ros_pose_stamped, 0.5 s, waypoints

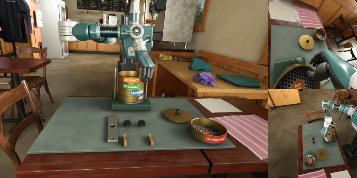R 435 -50 186, -23 -16 -96, 78 56 -28, 22, tips 15 27 125, 21 65 126, 3 65 125, -12 64 121, -28 66 109. Base. Camera 1225 -332 412, -90 27 -33, 27 96 6
pose: {position: {x: 0.4349, y: -0.0495, z: 0.1858}, orientation: {x: -0.450, y: -0.882, z: 0.124, w: 0.065}}
gripper: {position: 0.0224}
thumb: {thumb_x: 0.0150, thumb_y: 0.0275, thumb_z: 0.1245}
index: {index_x: 0.0211, index_y: 0.0651, index_z: 0.1257}
middle: {middle_x: 0.0035, middle_y: 0.0648, middle_z: 0.1253}
ring: {ring_x: -0.0120, ring_y: 0.0635, ring_z: 0.1212}
little: {little_x: -0.0277, little_y: 0.0661, little_z: 0.1093}
base: {forward: 0.0000, left: 0.0000, turn_left: 0.000}

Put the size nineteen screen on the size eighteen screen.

pose: {position: {x: 0.4340, y: -0.0498, z: 0.1989}, orientation: {x: -0.450, y: -0.882, z: 0.124, w: 0.065}}
gripper: {position: 0.0219}
thumb: {thumb_x: 0.0151, thumb_y: 0.0283, thumb_z: 0.1247}
middle: {middle_x: 0.0035, middle_y: 0.0651, middle_z: 0.1255}
ring: {ring_x: -0.0120, ring_y: 0.0661, ring_z: 0.1212}
little: {little_x: -0.0273, little_y: 0.0681, little_z: 0.1093}
base: {forward: 0.0000, left: -0.0001, turn_left: 0.000}
